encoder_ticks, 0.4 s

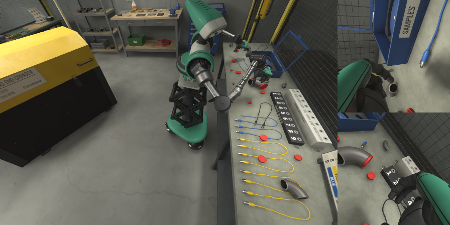R joints 57 52 -29 126 65 -92 27, 459 -166 1045, 0 1 -100, 90 43 1, 42, tips 15 18 124, 23 75 125, 6 75 125, -10 40 66, -22 39 59. L joints 25 100 -32 117 36 -61 29, 461 541 952, -3 69 -72, -100 1 5, 48, tips 15 -4 124, 15 -89 125, 7 -43 74, -10 -40 66, -21 -40 59. Torso joints 240. Base. Camera 49 -1055 1647, -19 63 -75, 98 21 -7
2692,2645,1723,3486,2793,1000,2360,42,15,18,124,23,75,125,6,75,125,-10,40,66,-22,39,59,2338,3185,1685,3380,2462,1352,2375,48,15,-4,124,15,-89,125,7,-43,74,-10,-40,66,-21,-40,59,240,0,0,2048

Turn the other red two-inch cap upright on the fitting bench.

2692,2645,1723,3486,2793,1000,2360,42,15,18,124,23,75,125,6,75,125,-10,40,66,-22,39,59,2292,3135,1640,3244,2262,1370,2429,47,15,-4,124,15,-90,125,7,-44,73,-10,-41,65,-22,-39,59,240,0,0,2048
